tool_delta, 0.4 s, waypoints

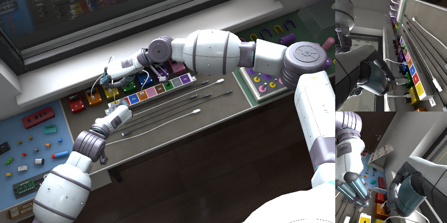R -210 1092 533, -41 91 -9, -89 -42 -18, 0, tips 24 50 134, 28 65 136, 9 56 79. L -202 1155 480, -25 64 72, -88 16 -45, 0, tips 22 -48 154, 25 -69 155, 9 -55 84. Base. Camera 1299, 0 93 37, 100 0 0

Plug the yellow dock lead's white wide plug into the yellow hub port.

R454497542494508482500t501511494i502489494m500500500 L502504559500500499501t500492498i501506498m500500499 B500500500
